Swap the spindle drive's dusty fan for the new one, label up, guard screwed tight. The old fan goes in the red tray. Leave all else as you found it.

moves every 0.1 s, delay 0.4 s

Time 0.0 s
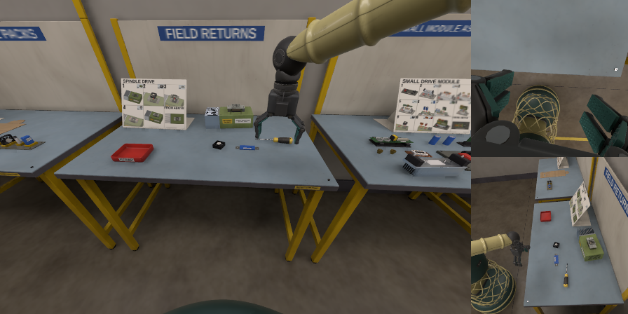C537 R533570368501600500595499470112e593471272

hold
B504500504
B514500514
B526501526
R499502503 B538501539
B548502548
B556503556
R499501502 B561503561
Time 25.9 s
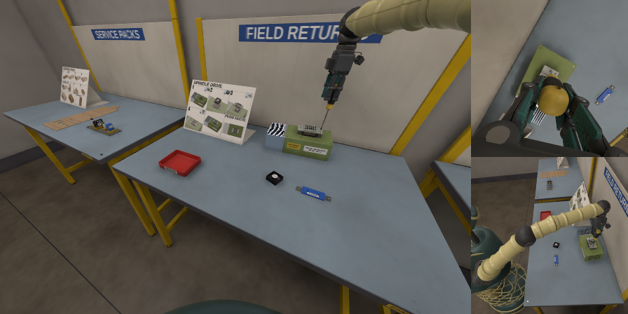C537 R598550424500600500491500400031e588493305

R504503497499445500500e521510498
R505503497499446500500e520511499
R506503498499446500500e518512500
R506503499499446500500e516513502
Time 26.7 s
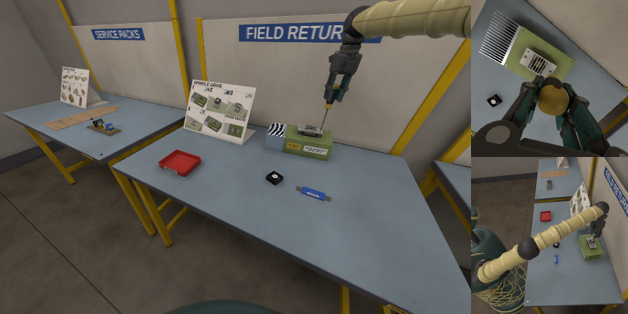C537 R599550421500600501600500498031e606498301

R504503503500446499500
R503503504500447499500e506514508
R502503504500448499500e507515508
R501503504500449499500e506513507
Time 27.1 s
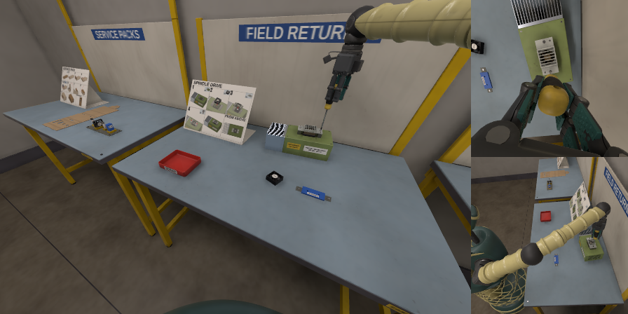C537 R601550422500600501570500571031e612504302

R500504503500449500500e505512506
R500504503500448500500e504511506
R499504503499448500500e502511507
R498504503499448499500e501511507
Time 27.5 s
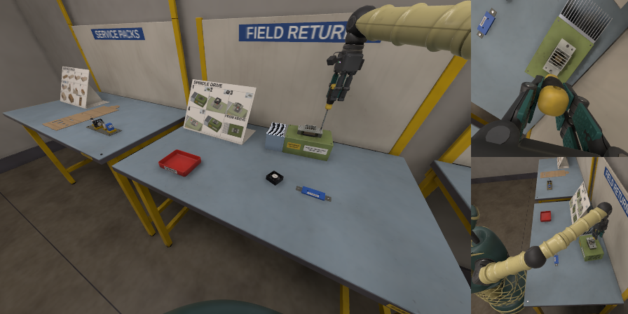C537 R602550423500600500498500600031e614509304

R497504502499448499500e501511507
R498503501499448499500e502510506
R499500501499466500500
R501496500499490500500
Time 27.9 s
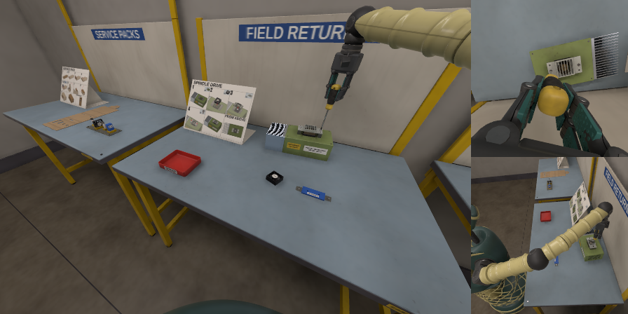C537 R602550425499600501429499570031e616513307

R502494498499517499500
R503494497499539498500
R502497497499549499500
R503499497500550500500e500494497
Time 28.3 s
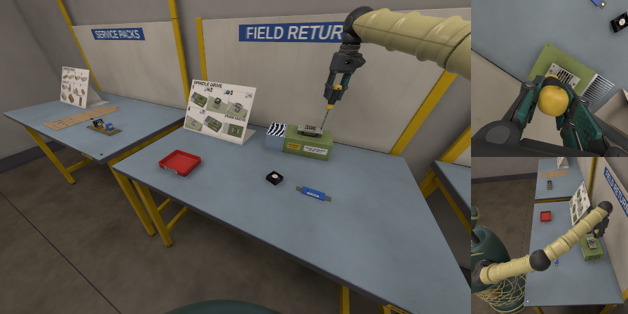C537 R601550426499600501401499511031e617517309

R503499497500550500500
R502499496500551500500
R500499496500551500500
R499499495500551500500e498490494
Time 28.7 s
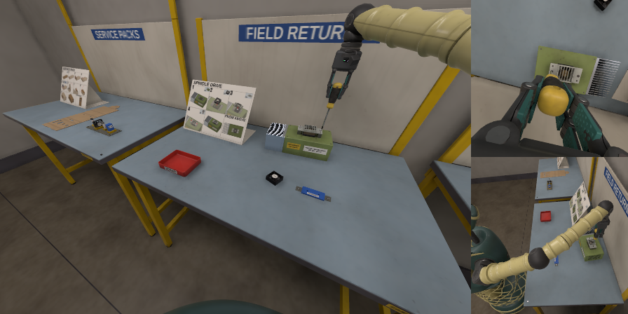C537 R602548425500600500416500555031e615514308

R499499495499551500500e497491494
R498499496499551500500e494489494
R497499497500550500500e494488495
R496499497500551500500
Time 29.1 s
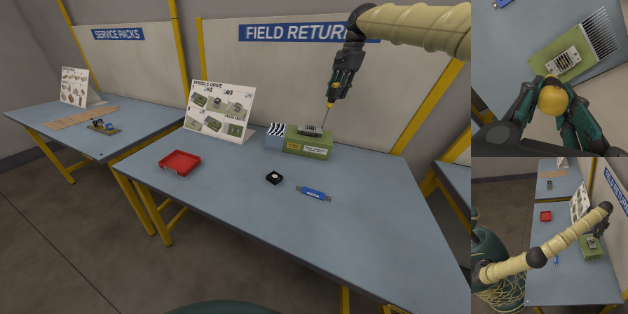C537 R603548424500600500478500598031e614509305

R496499497500552500500
R495499498499553500500e489490497
R494499499499553500500e488491498
R495500500500553500500e486490499
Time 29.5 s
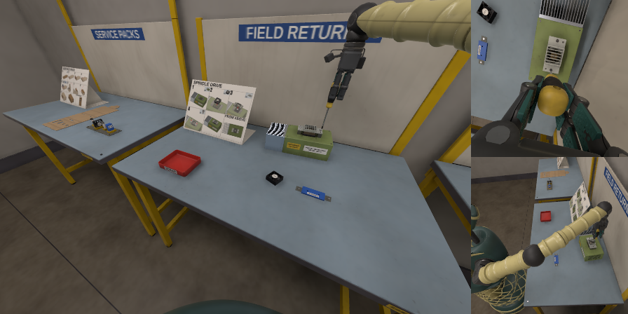C537 R602548422500600500552500585031e612505303

R495499501500553500500e485490499
R495498501500553500500e484490501
R495499502499554500500e482491502
R496500503499555500500e481493503
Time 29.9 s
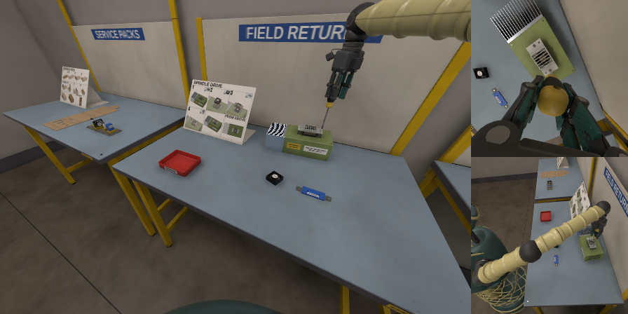C537 R600548421500600500597500522031e607500301

R497499505500556499500e480494504
R498499505500556499500e480495504
R498499505500556500500e481496505
R500500504500555500500e481498505
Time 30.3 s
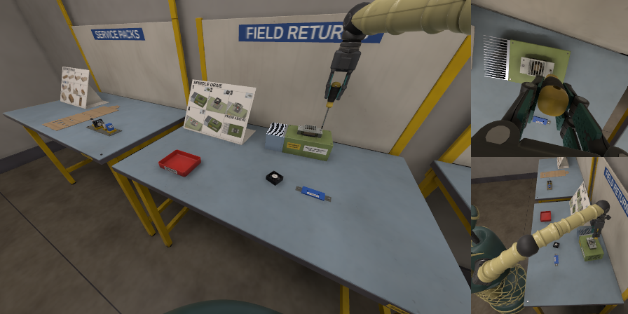C537 R598548422500600500583500445031e600496302

R500500503500541500500e486499504
R499499502500518499500
R500499500500504499500
hold
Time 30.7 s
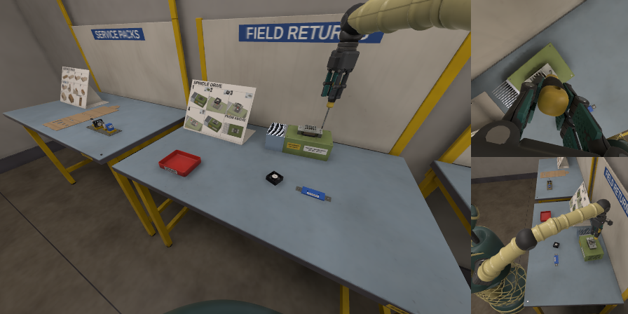C537 R598548424500600500513500401031e592494304

hold
R500502500
R499507500
R499508499500486500500
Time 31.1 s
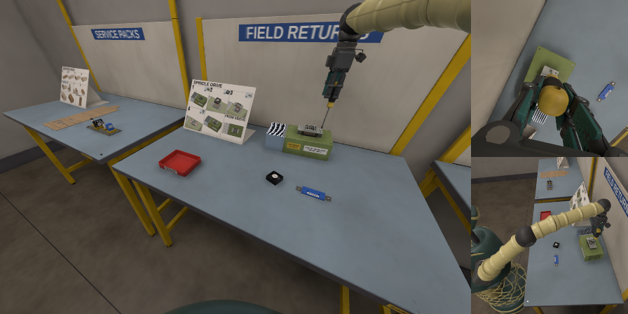C537 R598548425500600500476500403031e588494305

R500505497500463500500
R500503496500448501500e522504494
R501503495500444501500e524505494
R502503495500444501500e523506495
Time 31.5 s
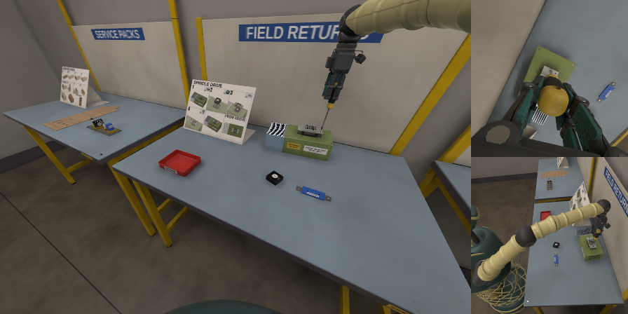C537 R598550425500600500476500403031e588494305

R502503496500444501500e522508497
R503503497499444500500e521510499
R504503497499445500500
R505503497499446500500
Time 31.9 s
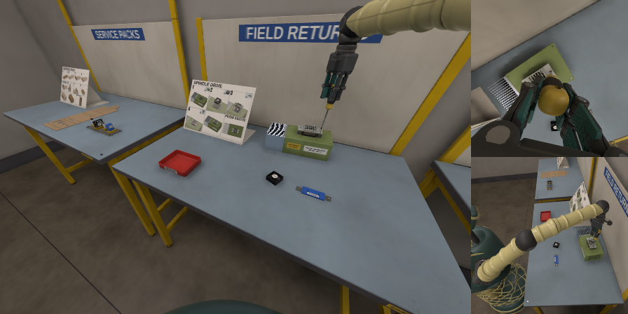C537 R598550423501600500542500409031e595494303

R505503498499446500500
R505503499498446500500e516515504
R505503500499446499500e515515506
R505503501499446499500e512515505
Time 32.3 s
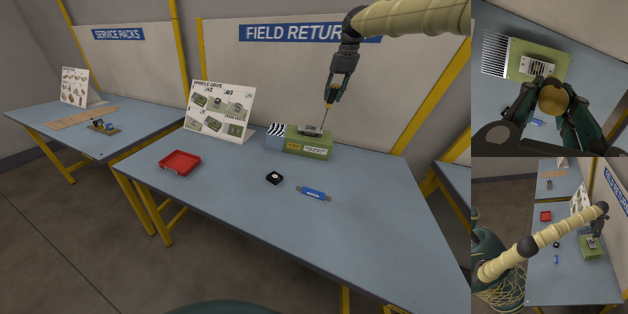C537 R599550422501600501596500471031e604497301

R504503502499447500500e510515506
R504503503499448499500e508513506
R503503503499448499500e507513506
R502503503500448500500
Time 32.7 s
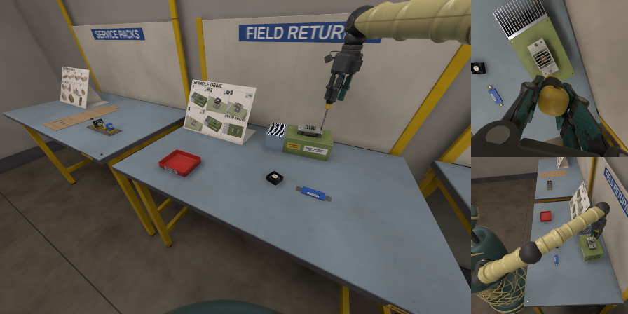C537 R600550421500600501587499549031e610502301

R502504504499449500500
R500504504499449500500
R499504503499448499500e503513508
R499504503499448499500e504514507
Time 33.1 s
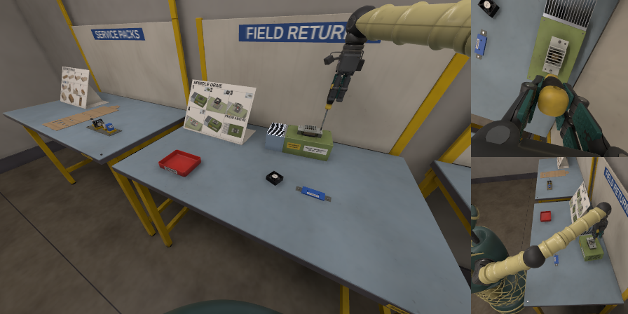C537 R602550423500600501527499596031e614507303

R499504503499448500500e502513508
R498504502499448500500e501511507
R497504502499447499500e500510507
R497502501499455499500e500508506
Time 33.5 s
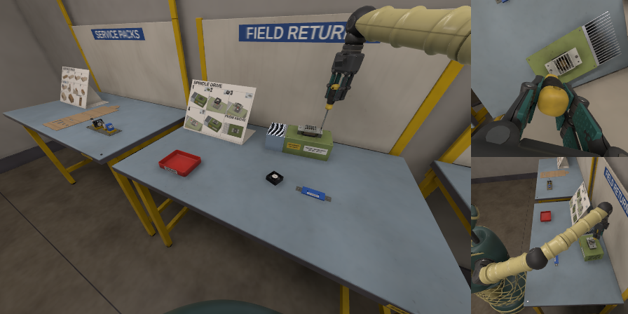C537 R602550424500600501452499588031e616512306

R499498500
R501495499499504499500
R503494498498529499500
R503495497499545499500
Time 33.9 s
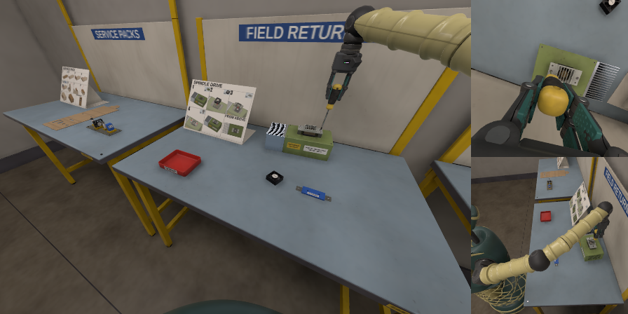C537 R601550426499600502404499528031e617516308

R502498497500550499500e499492495
R503499496500550500500
R502499496500550500500
R500499496499551500500
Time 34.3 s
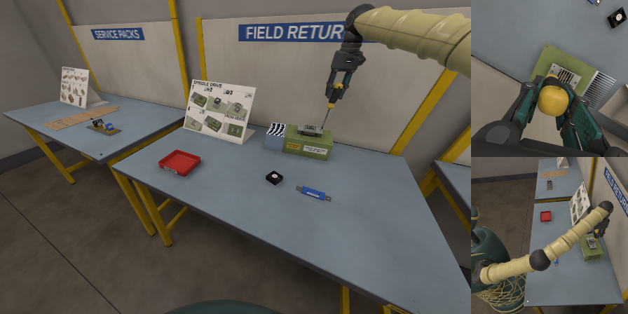C537 R601548426499600500404499529031e615516309

R499499495500551500500e499490495
R499499496500551500500e500491494
R499500495500551500500e497490494
R497499496500551500500e494489495
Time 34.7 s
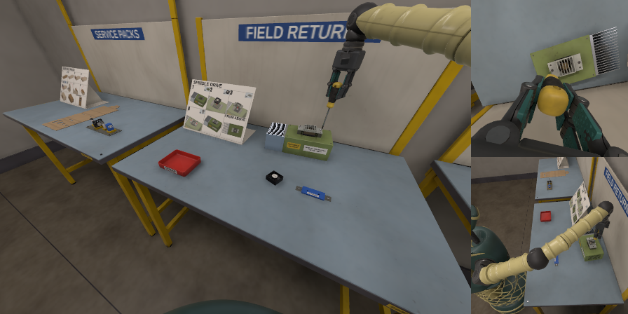C537 R603548424500600500451500587031e615511306

R496499497500551500500e492489495
R496498497500552500500e491488496
R495499498499552500500e489489497
R494499499499553500500e488489498
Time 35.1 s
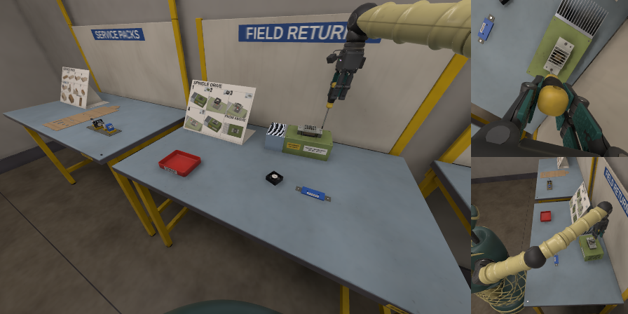C537 R602548422500600500526500597031e614507303

R494499500500553500500
R495499500500553500500
R495500501500553500500
R496499503500554500500e484493502
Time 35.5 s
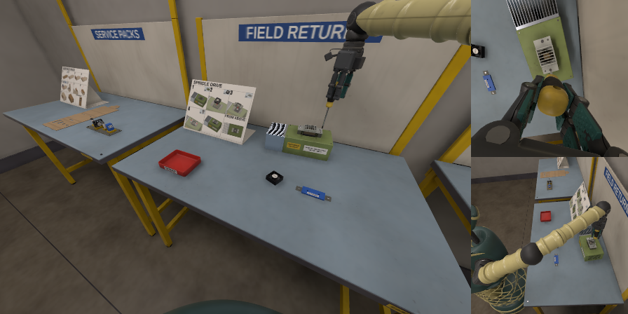C537 R601548421500600500586500550031e610502302

R496499503500555500500e484494503
R497499504500555500500e482494504
R497499504500555500500e480494505
R498499505500556500500e480496505
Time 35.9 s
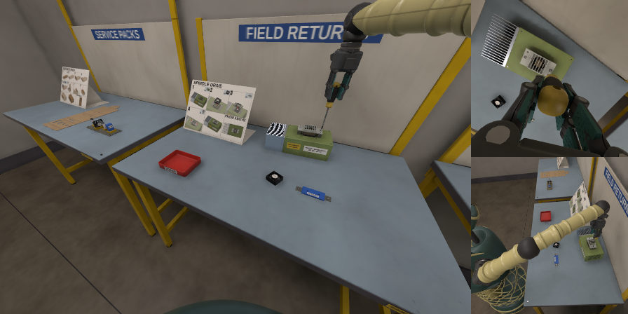C537 R599548421500600500596500472031e603497301

R500499505500556500500e481497506
R500500504500550500500e483497506
R500500502500530499500e490498504
hold
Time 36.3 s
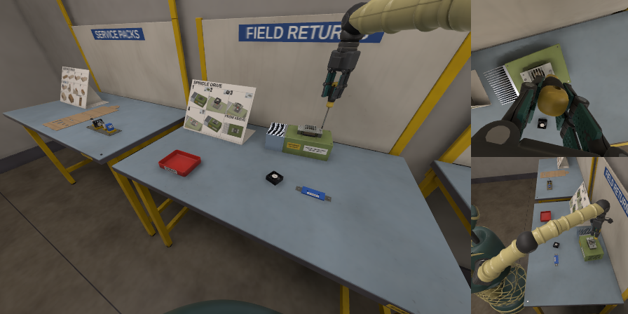C537 R598548423500600500544500410031e596495303

R500499500500501500500
hold
R499501500
R499506500
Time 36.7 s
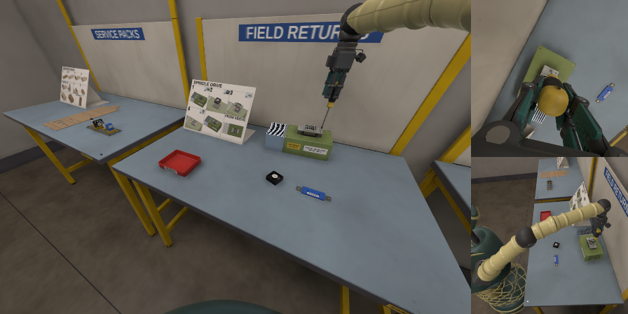C537 R598548425500600500477500403031e589494305

R500509500500495500500
R500506498500475500500
R499504496500454500500
R500504495500445500500e521504495
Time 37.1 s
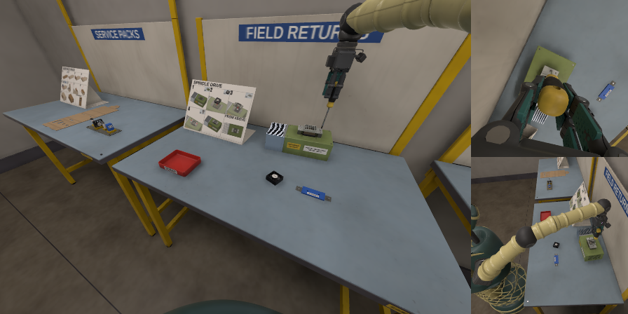C537 R598548425500600500476500403031e589494305

R501503496500444500500e523507496
R503503496499444501500e523509497
R504503496499443501500e522509498
R504503496500444500500e520508499
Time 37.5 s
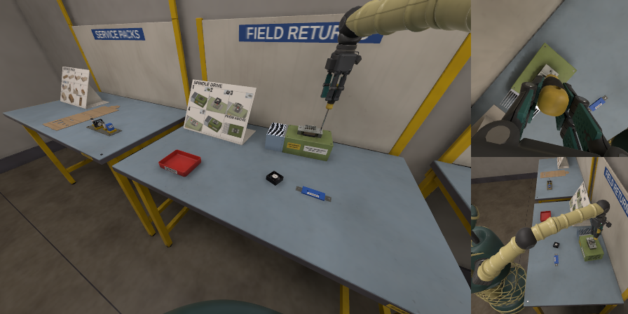C537 R597550424501600500512500401031e592494304

R504503497499445500500e518511499
R505503498499446500500e517512501
R505503499499446500500e515513502
R505503500499446500500e514513503
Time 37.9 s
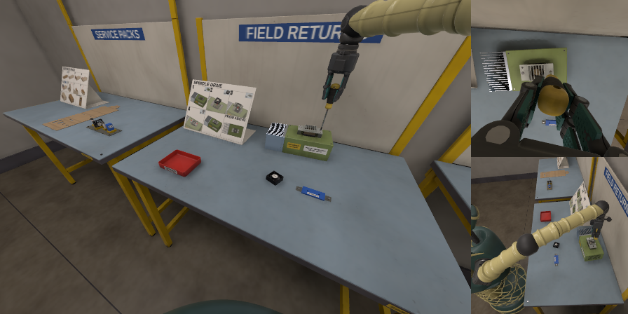C537 R598550422500600501582500443031e601496302

R505503501499446499500e512514504
R505503502499447499500e511514505
R504504502500447499500e509513505
R504504503500448499500e508513505
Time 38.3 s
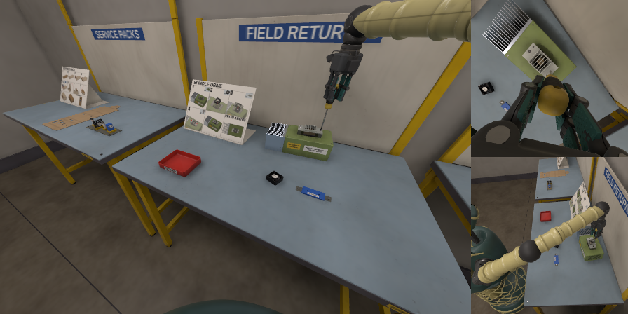C537 R600550421500600501598500521031e609500301

R503504503500448499500
R503504504499448500500
R501504504499449499500
R500504504500449499500e504513507
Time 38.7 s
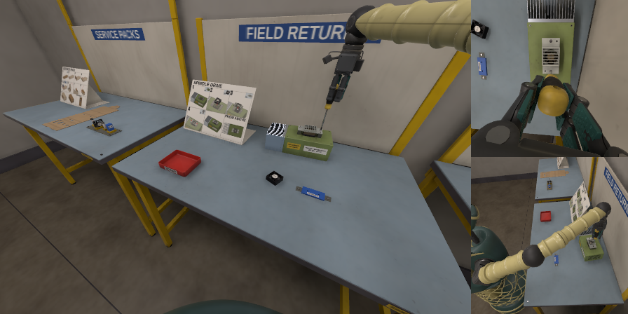C537 R601550422500600501553500585031e613506303

R499504504500448499500e504513507
R500504504499448500500e502512507
R499504503499448500500e502511507
R497504502500448499500e502510506
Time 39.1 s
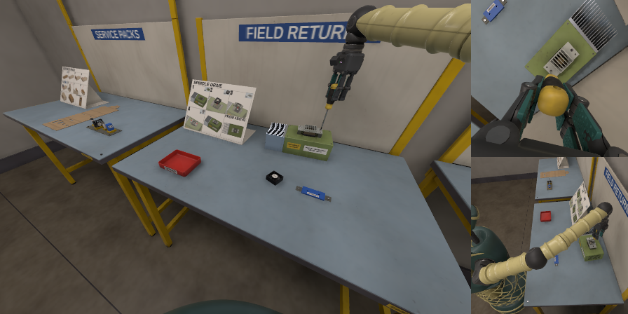C537 R602550424499600501479499598031e615510305

R497504501499449499500e500509506
R498501501499465499500e498506505
R500497501499488499500
R502495499499514499500
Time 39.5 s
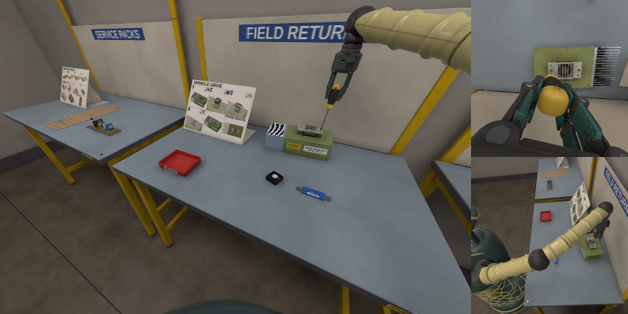C537 R602550425499600501417499555031e617515308

R503494498499536499500
R502496497500548499500e492482494
R502499497500551499500e487474490
R502498495500551500500
